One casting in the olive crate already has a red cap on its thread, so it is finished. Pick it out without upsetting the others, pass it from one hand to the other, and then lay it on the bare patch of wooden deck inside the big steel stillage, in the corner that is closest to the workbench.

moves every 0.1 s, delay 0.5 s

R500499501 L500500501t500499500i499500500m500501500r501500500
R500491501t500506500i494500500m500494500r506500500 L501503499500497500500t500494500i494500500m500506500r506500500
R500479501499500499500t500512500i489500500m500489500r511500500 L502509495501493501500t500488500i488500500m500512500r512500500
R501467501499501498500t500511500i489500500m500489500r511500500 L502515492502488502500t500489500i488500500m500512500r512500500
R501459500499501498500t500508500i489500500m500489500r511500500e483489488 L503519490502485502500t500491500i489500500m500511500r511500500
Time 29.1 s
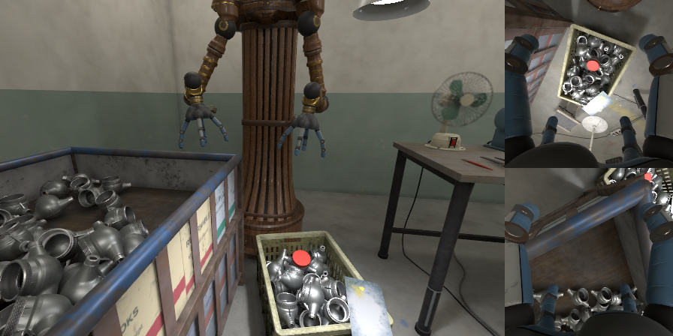C517 R442550532514598490515488402195t500390679i609500679m500609679r391500679e409500639 L560561536485599494535511593195t500610679i610500679m500390679r390500679e608508636

R502454499498502496500t500505500i489500500m500489500r511500500e464477486 L503521488501484501500t500495500i489500500m500511500r511500500
R504452498497503492500t500505500i489500500m500489500r511500500e455469488 L503522487501483501500t500495500i489500500m500511500r511500500
R507453496496504489500t500506500i489500500m500489500r511500500e469477493 L503523488502482502500t500494500i489500500m500511500r511500500
R510455494495505486500t500507500i489500500m500489500r511500500e492493499 L503523488502482502500t500493500i489500500m500511500r511500500
R512457493494506484500t500508500i489500500m500489500r511500500e506505503 L503523487501482502500t500492500i489500500m500511500r511500500
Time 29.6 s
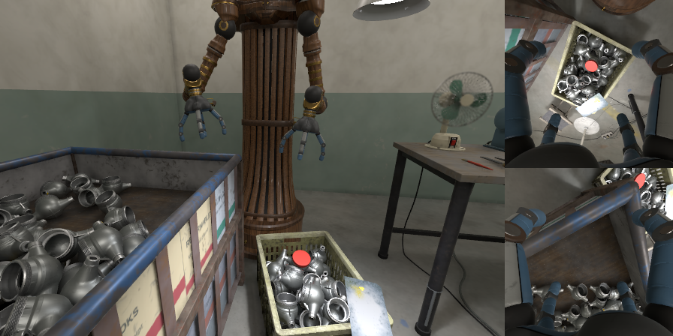C517 R442536532516598488513486402173t500403679i596500679m500596679r404500679e405498636 L561567532484599494519509598172t500596679i595500679m500405679r405500679e604509635

R512458493493506484500t500508500i489500500m500489500r511500500e510508504 L503522487501482502500t500492500i488500500m500512500r512500500
R512459493493506484500t500509500i489500500m500489500r511500500e511508503 L504523488502483501500t500491500i488500500m500512500r512500500
R512460493494506484500t500509500i489500500m500489500r511500500 L503523488502483501500t500491500i495500500m500505500r505500500
R511460493494506484500t500509500i495500500m500495500r505500500 L503523488501482502500t500491500i495500500m500505500r505500500
R512460493493506484500t500509500i495500500m500495500r505500500 L503522487501482502500t500491500i497500500m500503500r503500500
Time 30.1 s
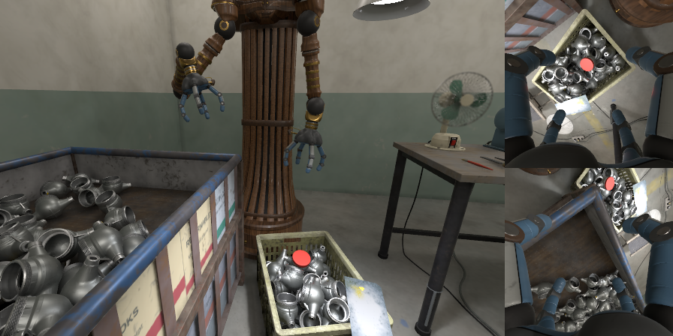C517 R446511529534591478501476403146t500414679i579500679m500579679r421500679e394490634 L562580524483598493485505599145t500586679i578500679m500422679r422500679e597511631

R513460493493507484500t500510500i496500500m500496500r504500500 L504522487502482502500t500500499i499500500m500501500r501500500
R513459493493507484500t500500499i497500499m500497499r503500499e512508500 L503522487502482502500t500493499i487500498m500513498r513500498
R513459493493506484500t500507499i485500498m500485498r515500498 L504523488501483501500t500497500i499500500m500501500r501500500
R512460493493506484500t500503500i499500500m500499500r501500500e521512496 L504523488501483501500t500495500i501500500m500499500r499500500
R512460493493507484500t500505500 L503522487502482502500
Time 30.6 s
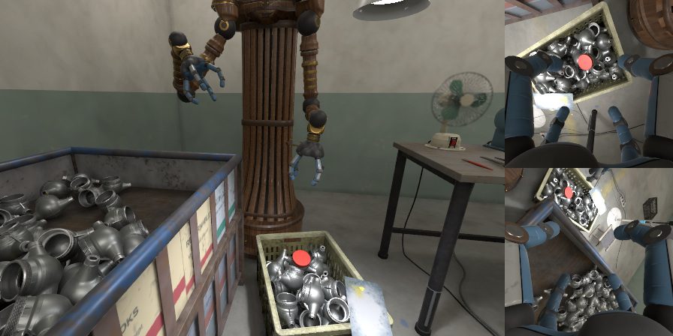C517 R453488524554575462481467407119t500428679i567500679m500567679r433500679e400494635 L564594517483598491452499588119t500572679i567500679m500433679r433500679e590512626

R513461492493507484500 L503522488502482502500
R512463493493506485500t500502500 L503521489501484501500
R511467495494505487500t500501500 L503519490501486501500
R509473496495504489500 L502515492501488501500
R508479496495504491500 L501511494501490500500
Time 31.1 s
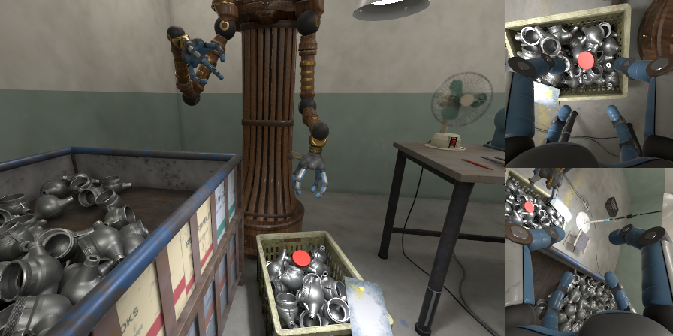C517 R459468519566555449462465414103t500435679i558500679m500558679r442500679e406498633 L565606510483598490428494569111t500567679i564500679m500436679r436500679e584513619

R505486498497503494500 L501507496500494500500
R502494500
R501498501499500499500
hold
hold
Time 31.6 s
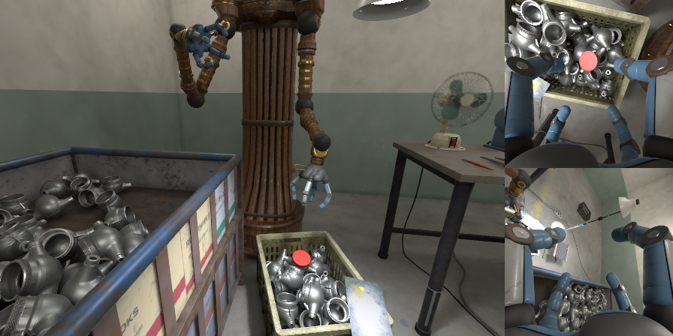C517 R465449515571532437445467423106t500437679i563500679m500563679r437500679e415502631 L566617504483598489411490544112t500566679i565500679m500434679r435500679e577512610

hold
hold
R501499502 L501499501
hold
hold
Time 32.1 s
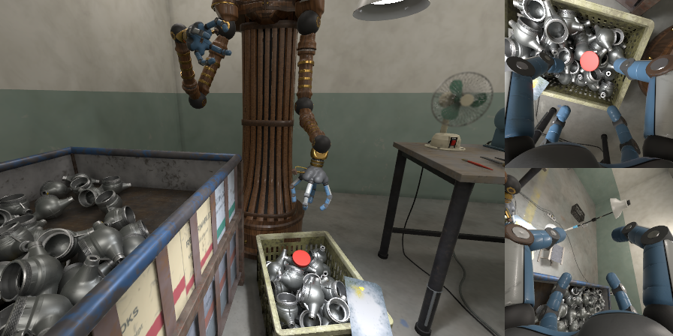C517 R465447515571529436444468424106t500437679i563500679m500563679r437500679e416503631 L566618503483598488410490543112t500566679i565500679m500434679r435500679e577512609

R501499501
R501501501e496499500 L501501500
R501505501e496504500 L501505500e498505497
R501510501e498510499 L500511501e498511498
R501516501e499516499 L500516501e499517499
R501521501e501520500 L500520500e498520498
R501525501e505523501 L501525500e498520496
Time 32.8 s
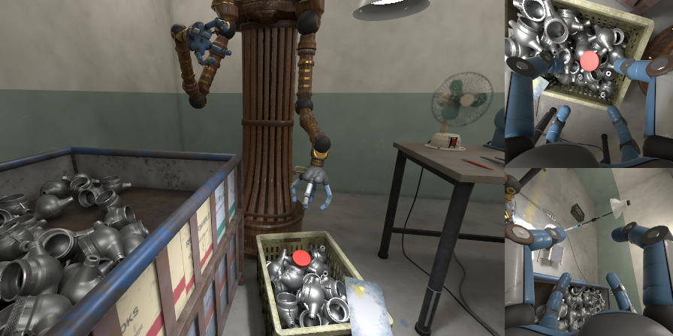C517 R465447515571529436444468424106t500437679i563500679m500563679r437500679e416503631 L566618503483598488410490543112t500566679i565500679m500434679r435500679e577512609

R501524501e504522501 L500524500e498520496
R501520501e500520500 L501520501e499520498
R500519502e498519499 L500519501e499520499
R500519502e498520499 L500520501e499520498
R501520501e499520499 L500520500e498520498
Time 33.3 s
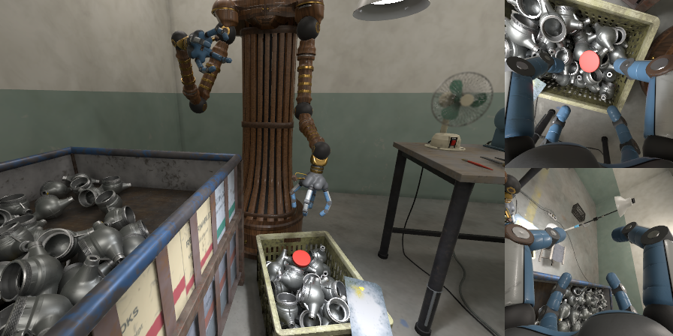C517 R465458515571529436444468424106t500437679i563500679m500563679r437500679e417512632 L566628503483598488410490543112t500566679i566500679m500434679r435500679e576521609

R501519501e497519499 L500518500e499520499
R500519501e498519499 L500519501e499520499
R500519501e499519499 L501520501e499520498
R501518501e498519499 L500518500e499520499
R501519501e499520499 L500519500e499520499
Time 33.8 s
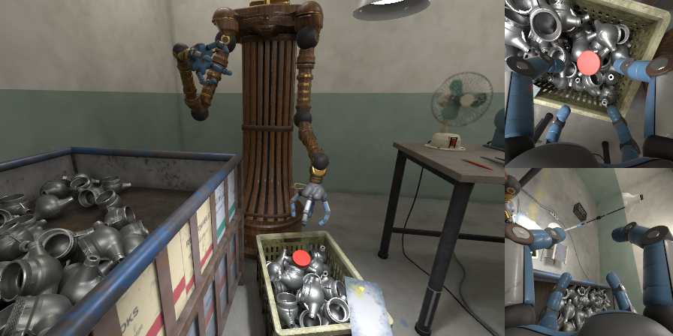C517 R465469515571529436444468424106t500437679i563500679m500563679r437500679e418524632 L567640503483598488410490543112t500566679i566500679m500434679r435500679e576532608

R501519501e498520499 L500520501e499520499
R501519501e498519499 L500519501e499520499
R501519501e498519499 L500518501e499520499
R501519501e499520499 L501519500e499520498
R500519501e498519499 L501519500e499520499
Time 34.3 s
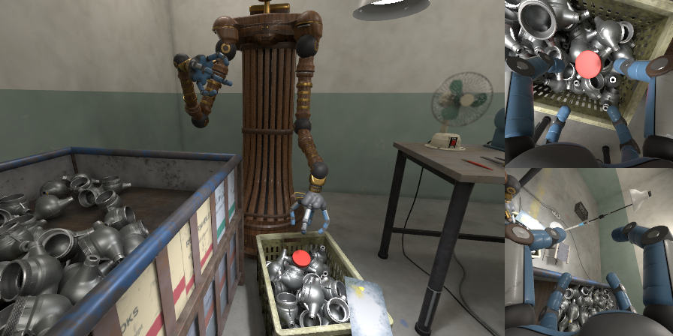C517 R465480515571529436444468424106t500437679i563500679m500563679r437500679e418535632 L566651503483598488410490543112t500566679i566500679m500434679r434500679e576544608

R500516501e494517498 L500516500e500520500
R501510501e492513497 L500510501e501517501
R501504501e495507498 L501505501e500509500
R501501502
hold
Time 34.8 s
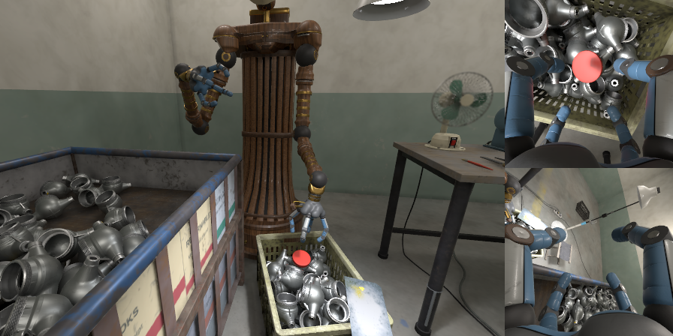C517 R465491515571529436444468424106t500437679i563500679m500563679r437500679e417546632 L567662503483598488410490543112t500566679i566500679m500434679r434500679e576555609

R501500501
hold
L500500500
L499507499
L498517497
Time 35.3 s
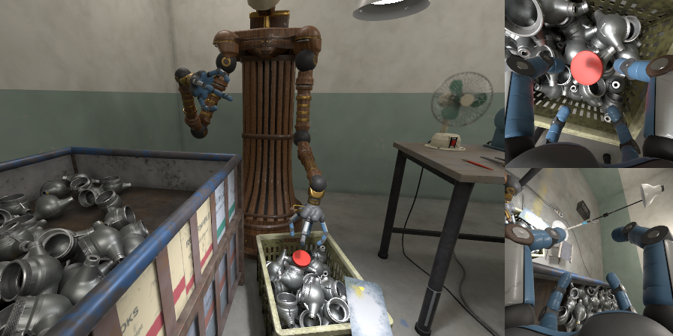C517 R465494515571529436444468424106t500437679i563500679m500563679r437500679e415550631 L566665504483598488410490543112t500566679i566500679m500434679r434500679e576559609

L497526495
L497532494500499499500
L496534495
L495533496499500499500
L496529496
L496524497
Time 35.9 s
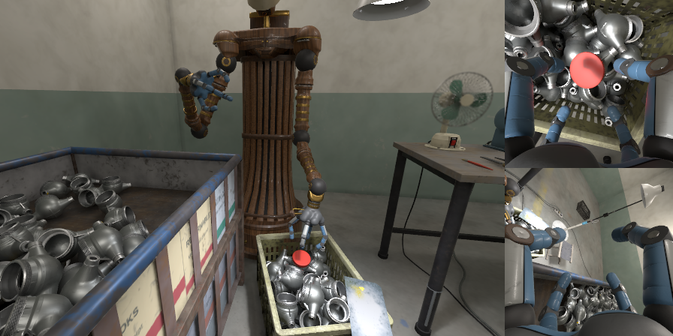C517 R465494515571529436444468424106t500437679i563500679m500563679r437500679e415550631 L566672502483598489410489543112t500566679i566500679m500434679r434500679e573558604

L497518498
L498513499
L499507500
L499502500
hold
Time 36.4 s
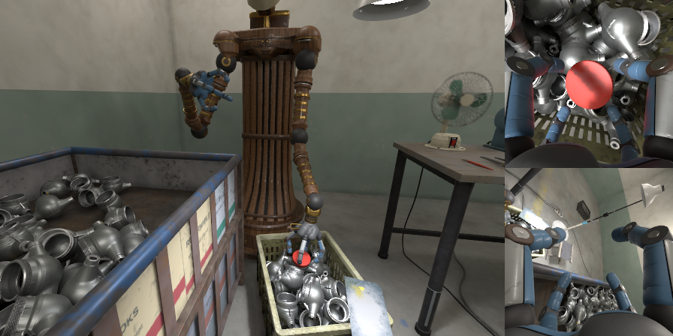C517 R465494515571529436444468424106t500437679i563500679m500563679r437500679e415550631 L563690500484598488410490542112t500566679i566500679m500434679r434500679e568554587

hold
Lt500499500i499500500m500501500r501500500
Lt500494500i493500500m500507500r507500500
Lt500488500i488500500m500512500r512500500
Lt500488500i488500500m500512500r512500500
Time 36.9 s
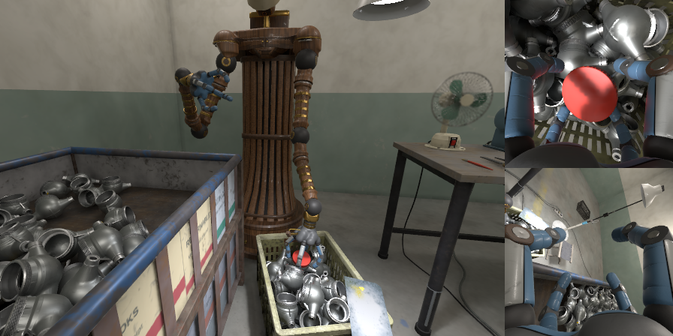C517 R465494515571529436444468424106t500437679i563500679m500563679r437500679e415550631 L562694499484598488410491542112t500566679i566500679m500434679r434500679e568552581

Lt500493500i488500500m500512500r499500500
Lt500503500i501500500m500512500
Lt500494499i491500498m500507498r512501498
Lt500483495i478500493m500518493r530501492
Lt500472491i464500486m500531486r540500487
Lt500474491i465500485m500532485r541502485
Li468500486m500532485
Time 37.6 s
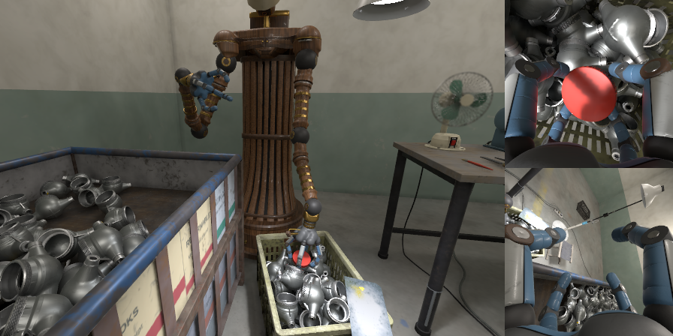C517 R465494515571529436444468424106t500437679i563500679m500563679r437500679e415550631 L562694499484598488410490542087t500556679i554500679m500449679r438499679e568552581

Li468500487r539505486
hold
hold
R501496501 L500496500e500496498
R501489501e499489499 L500489500e500489498
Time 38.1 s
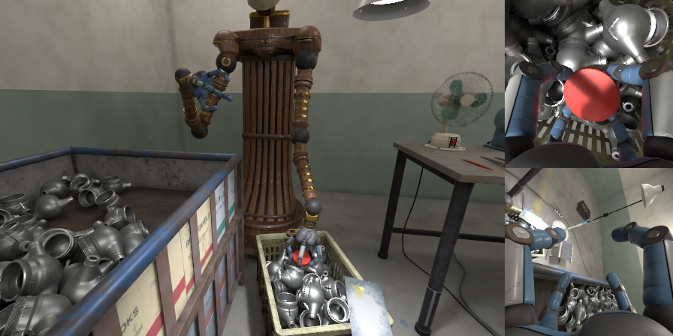C517 R465494515571529436444468424106t500437679i563500679m500563679r437500679e415550631 L563694499484598488410491542079t500553678i548500677m500454677r443497678e568552581

R501481501e498482499 L500481500i470500488e500482499
R500476502e496477498 L500474501e500481505
R500473502e494476497 L500471501e499482508
R501476501e497478498 L500475501e500480502
R501479501e500479499 L500478500i470499488m502531486r539506485e500478497
R501483501e504482501 L501482500e501477493
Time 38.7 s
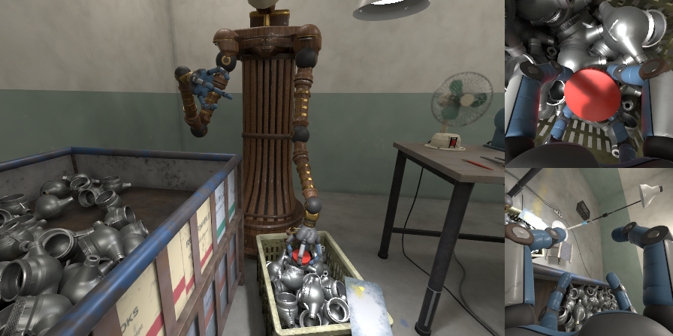C517 R465490515571529436444468424106t500437679i563500679m500563679r437500679e415545631 L562690499484598488410491542079t500553678i547499677m499454677r443497678e567548582

R501489501e507487503 L500488501e501479488
L500495501
hold
hold
hold
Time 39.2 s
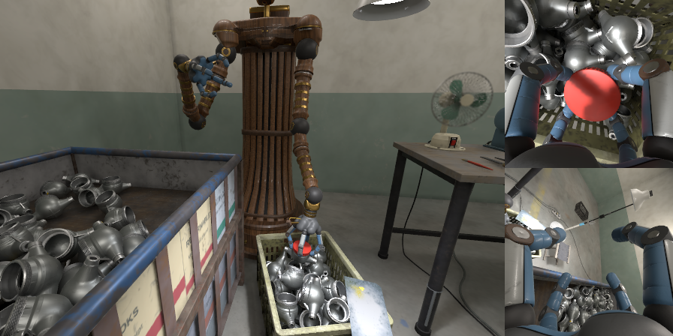C517 R465478515571529436444468424106t500437679i563500679m500563679r437500679e414534631 L562677499484598488410491542079t500553678i547499677m499454677r443497678e567537583

Lr539507485
R501501500500499501500 L501491501499501502500
R503503497500497501500 L501478501498502505500
R504505495500496501500 L502466501497503507500
R504506494500495502500 L502456501496504510500
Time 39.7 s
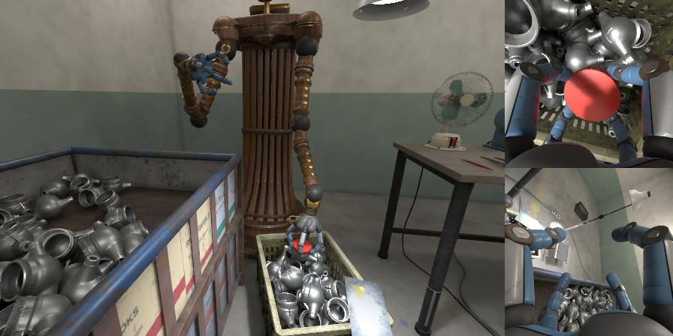C517 R465477515571529436444468424106t500437679i563500679m500563679r437500679e415532631 L562677499484598488410491542079t500553678i547499677m499454677r443497678e567534582

R505507492500494502500 L500449501495504512500
R506508491501494502500 L498446499495505514500
R506509490501494503500 L496445498494506515500
R506510489500493503500 L493446497494506516500i471498488m503531486r539508485
R506511489500492503500 L489447496494506517500
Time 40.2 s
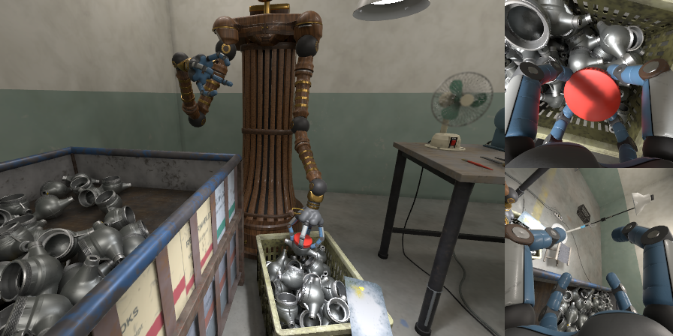C517 R467479513574531440449467420106t500437679i563500679m500563679r437500679e412530629 L563663499474595485413484547079t500553678i547499677m499454677r443497678e571539597

R506511489501492503500 L485448493493506518500
R507511488501492503500 L484450493493506518500
R507510488501492503500 L483450492493507518500
R507510489501492503500 L482449492493507518500
R507511489500492503500 L482449492493506517500
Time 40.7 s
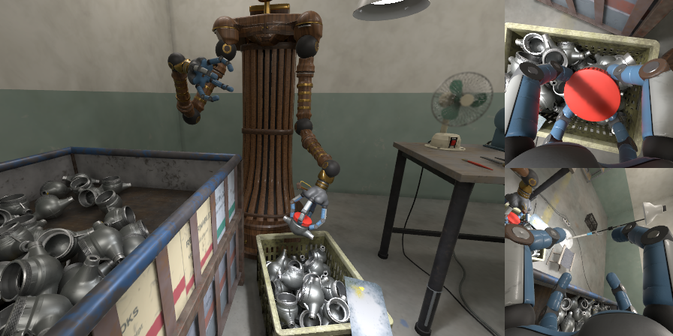C517 R470485507580535451462466414106t500437679i563500679m500563679r437500679e405525622 L558633498448583479425468557079t500553678i547499677m499454677r443497678e579542610

R507511488500492503500e490485480 L482450492493506517500
R507511488501492503500 L480450492493507517500
R507511488501492503500 L479450492493506516500i471498489m504531486r539509484
R507511489500492503500 L480451492494506516500
R507510489500492503500 L480451492494506516500
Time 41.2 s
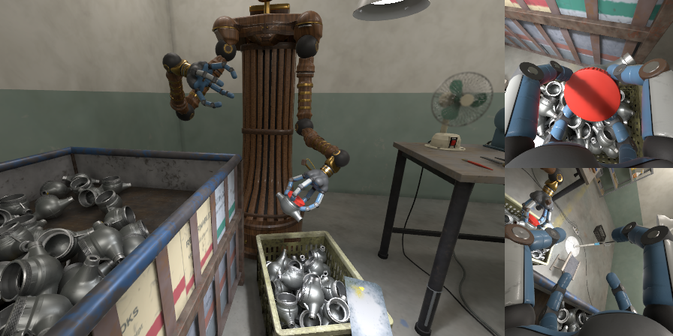C517 R474492500585541465479466409106t500437679i563500679m500563679r437500679e399518612 L547605494423560478445455570079t500553678i547499677m499454677r443497678e579542609

R507510488501492504500 L479451491494506515500e486496480
R507511488501492504500 L478451492494506515500e485495479
R507511488500492503500 L477451492494506515500
R507511489500493503500 L478451492494505515500
R507510490501493503500 L478451492494505515500
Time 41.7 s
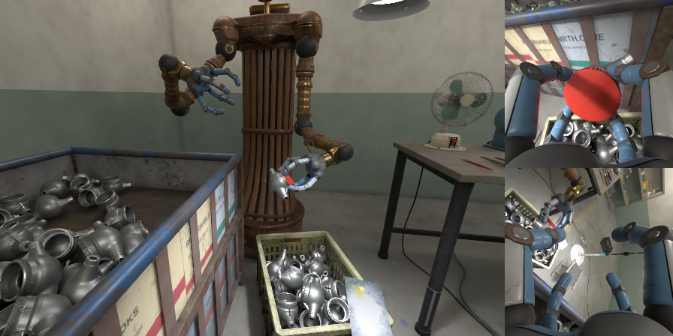C517 R477499493587545480496466406106t500437679i563500679m500563679r437500679e396510600 L535577489407532482468451581079t500553678i547499677m499454677r443497678e575541602

R507509490501493503500 L479451492494506515500
R506509491500493503500 L478452491494506515500i472498489r539510484
R506508492500494503500 L479455492494505514500
R505507493500495503500 L482459494495504512500
R510508495500497502500 L485465495496504510500
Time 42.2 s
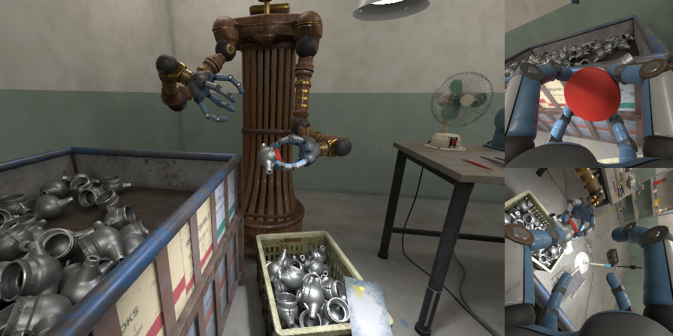C517 R480505487586551494513468406106t500437679i563500679m500563679r437500679e397502587 L522549485401504490489454588079t500553678i547499677m499454677r443497678e568538593

R520512499500499501500 L488473496497503508500
R526516502e510505496 L493482498498502506500
R526515504 L498491500t499475491m505530487
R522513503
R518511503
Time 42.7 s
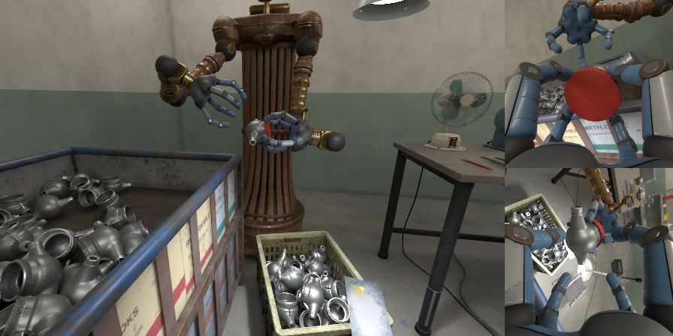C517 R484511482584554504524470408106t500437679i563500679m500563679r437500679e400497578 L511526481402481500508463592079t500553678i547499677m499454677r443497678e561534583

R514508502
R511506502
R507504502
R503501502
R501499501 L500498501499500501500
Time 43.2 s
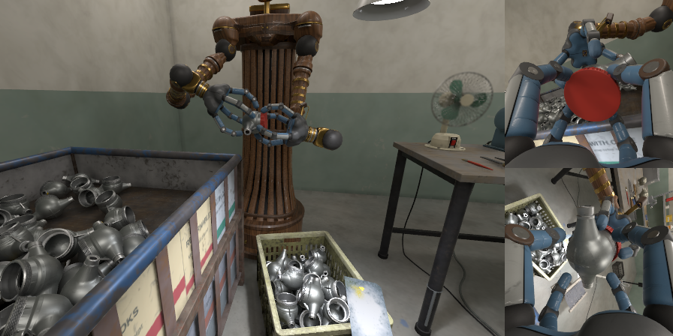C517 R496519482584555505525470408106t500437679i563500679m500563679r437500679e405500577 L509521480403476503511465593079t500553678i547499677m499454677r443497678e559533581

hold
Lt499475491i472498490m506530487r540511484
hold
hold
hold
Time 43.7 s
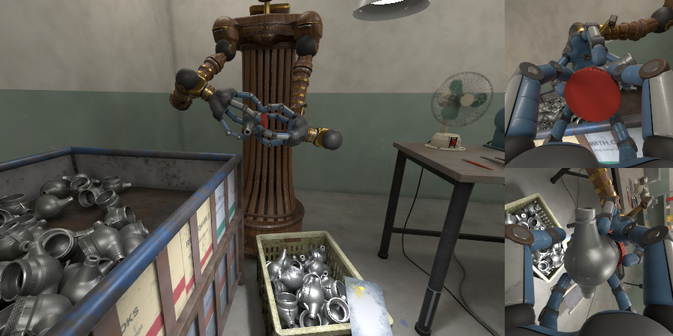C517 R499521483584555504524470408106t500437679i563500679m500563679r437500679e407502577 L509521480403476503511465593079t500553678i547499677m499454677r443497678e559533581

R500498502 L500498502
hold
R500499501
hold
Rt500502500i498500500m500498500r502500500
Rt500508500i492500500m500492500r508500500
Rt500512500i488500500m500488500r512500500
Rt500512500i488500500m500488500r512500500
Rt500512500i501500500r513500500
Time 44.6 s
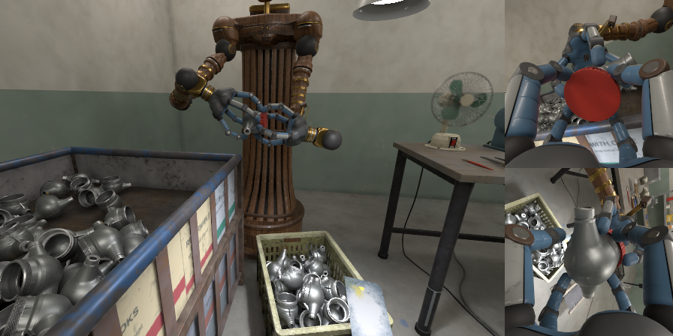C517 R499521483584555504524470408106t500437679i563500679m500563679r437500679e407502577 L509521480403475503511466593079t500553678i547499677m499454677r443497678e559533581

Rt500502499i492500498m500493498r505500498
Rt500512495i476500492m501478492r517500493
Rt500521491i462500486m500464485r530499487
Rt500525490i459501483m501460483r534500485 Li473497490r540512483
hold
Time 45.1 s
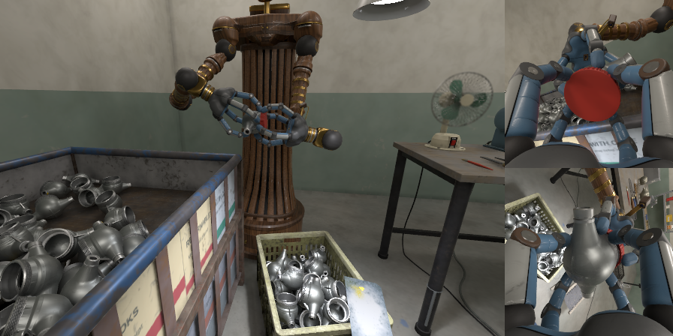C517 R499521483584554504524470408085t500449679i556500680m500554680r450500679e407502577 L509521480403475503511466593079t500553678i547499677m499454677r443497678e559533581

Rm501462484r533500486
Ri459501483 Lt499475490m507529487
Rt500523491m502462485
L501499501t499479493i478498493m504524491r534507487
Lt500492498i491499498m502509497r513504497
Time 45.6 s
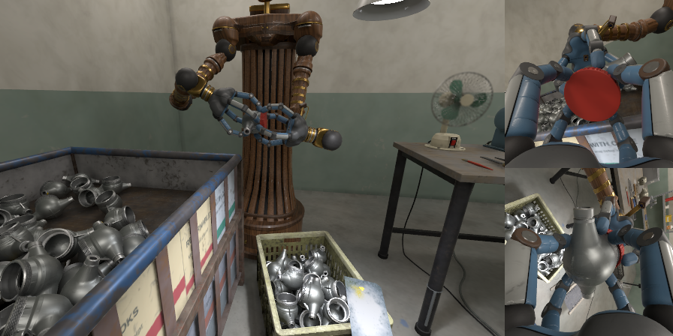C517 R499521483584554504524470408082t500451678i555499679m499553678r452500678e407502577 L509521480403475503512466593079t500553678i547498677m499454677r443497678e559533581

Lt500501500i500500501m500499500r500501500
Lt500501500i501500500r499500500
Lt500502500i502500500m500499500r499501500
Ri462503485m503462484 Lt500502500i503500500m500498500r500501500
Lt500505500i507500500m500494500r497501500
Lt500506501i510501501m501489501r497503500
Lt500503501i509501501m501490501r497504500
Li506501501m501493501
R500498501 L502499501r499501500
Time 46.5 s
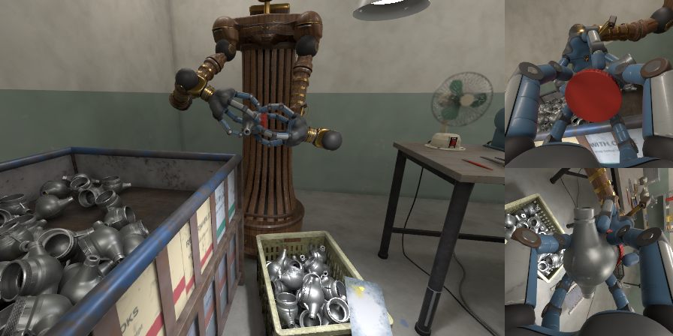C517 R499521483584554504524470408082t500451678i553498678m499552678r452501678e407502577 L509521480403475503512466593084t500556678i549498678m499452678r439497679e559533581

R492496501i462504485m504462484r533499486 L510501501i502501500m500498500e499497495
R481494502 L521505501r502500500e502497493
R472496503499500500500 L532507501t500501500r503500500
R466499503498500501500e487496508 L539508501r504500500e517498490
R460504504498500501500e485497511 L541509501e525499491
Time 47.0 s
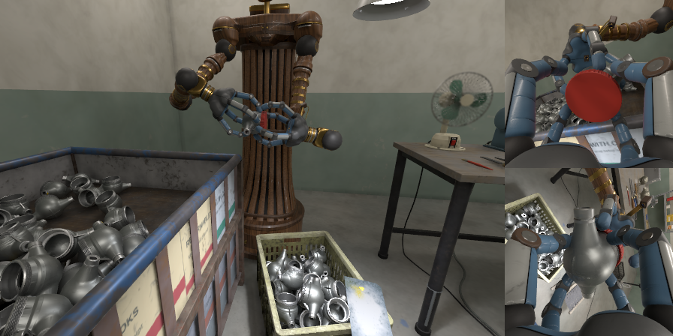C517 R499521483584555504524470408082t500451678i553498678m499552678r452500678e407502577 L509521480403475503512466593100t500560679i559499679m500441679r435500679e559533581

R455509506497501502500i462505485r533498487e485501515 L540510501e526499491
R453513507496501502500e486503517 L534508500e521498491
R452513506496501502500e486501516 L526505501e517497493
R451513506496501502500e487500514 L514503501
R451514506496501503500e488499513 L505500501
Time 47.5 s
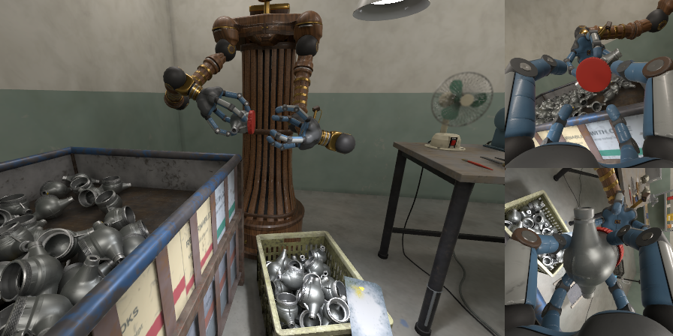C517 R483521484583556502524468408082t500451678i553499678m499552678r452500678e400501582 L527525480403475503511466593101t500561679i561500679m500440679r439500679e567532578

R453518506496501503500e490500513 L500499501
R456522506496501502500i462506485m506462484e492501512
R460527506496501502500e494503511
R464531505496501503500e497504510
R469537505496501504500e500505508 L501499501
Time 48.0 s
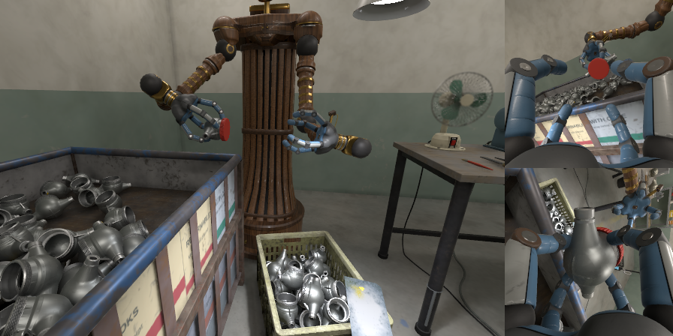C517 R456529487581559496523462411082t500451678i553499678m499552678r452500678e393503593 L538528479403475503512466593101t500561679i561500679m500440679r439500679e574532576

R474541504496501503500e503506507
R480544504496502503500e505508506
R486546503496502503500e508509504
R489547502496502503500e509508501
R491548503496501503500e510507499
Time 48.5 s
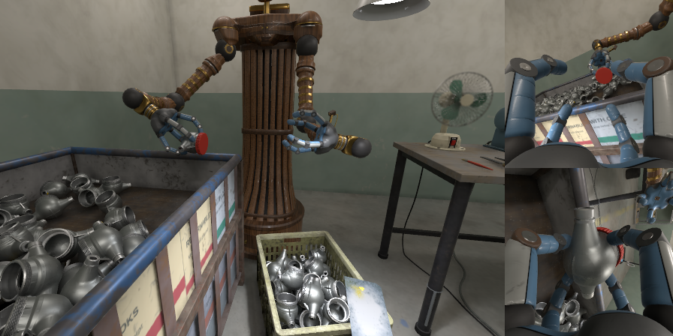C517 R434546490578561489523455414082t500451678i553499678m499552678r452500678e390506601 L538528479403475503512466593101t500561679i561500679m500440679r439500679e574532576

R491549503496501503500e511507497
R492548502496502503500e511506494
R494545502497502503500e511503491
R495540501498501502500e511500486
R498534501499501502500e510498483
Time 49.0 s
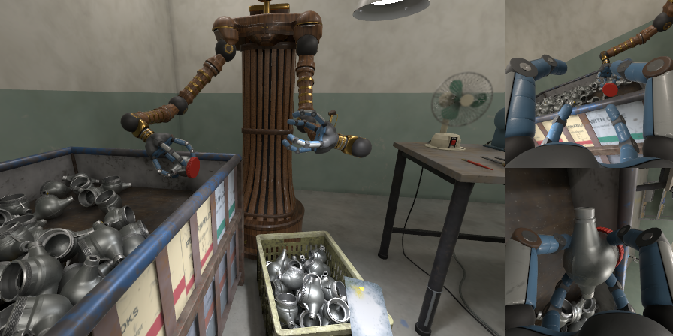C517 R425573491575563483523450417082t500451678i553499678m499552678r452500678e395511604 L538528479403475503511466593101t500561679i561500679m500440679r439500679e574532576

R500529501e510497482
R500521500i461507484m507461484r532498487e509496483 L501499501500500500500
R501515501e507496485
R500509501
R500504501
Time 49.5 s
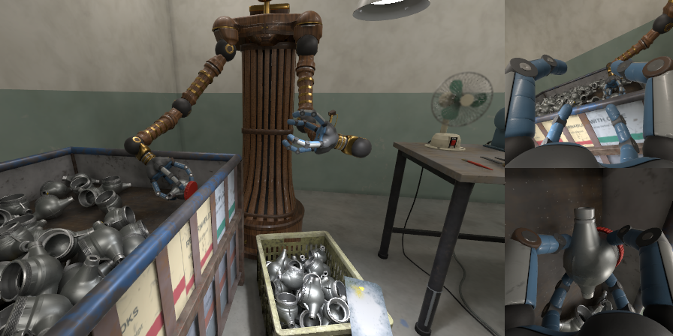C517 R422598491574564479523446419082t500451678i553499678m499552678r452500678e400513598 L538528479403475503511465593101t500561679i561500679m500440679r439500679e574532576

R501503501i462507485
hold
hold
hold
Rt500518493i469504489m504469488r526498490
